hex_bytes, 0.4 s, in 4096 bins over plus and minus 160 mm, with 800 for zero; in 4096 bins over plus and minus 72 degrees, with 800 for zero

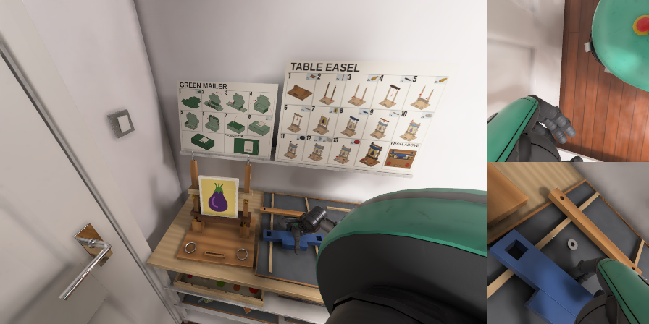R 216 638 400, -2 97 -23, 1 23 97, 85, tips 15 -3 125, 24 96 125, 6 98 125, -10 40 66, -21 39 59. L -288 969 -306, 27 72 -64, 51 -67 -54, 25, tips 15 -27 124, 21 -67 126, 4 -66 125, -12 -68 122, -27 -70 109. Base. Head -36 31. Camera 1451, 1 53 85, 100 -1 0

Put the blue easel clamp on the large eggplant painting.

7EC8097E177B8828351EF800800800800800800800800800800800800800800800800800800800800800BCD800800800800800800800800800800800800800800800800800800800800
